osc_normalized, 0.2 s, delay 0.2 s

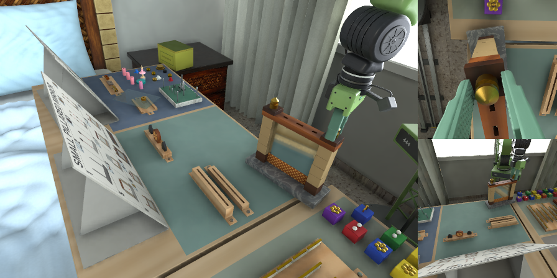R 614 160 212, 1 0 -100, 70 71 0, 32. Base. Camera 957 686 585, -6 -80 -59, -100 4 4

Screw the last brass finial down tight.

[-0.002, 0.001, 0.002, 0.000, 0.012, 0.486, 0.38, 0.000, 0.000, 0.000]
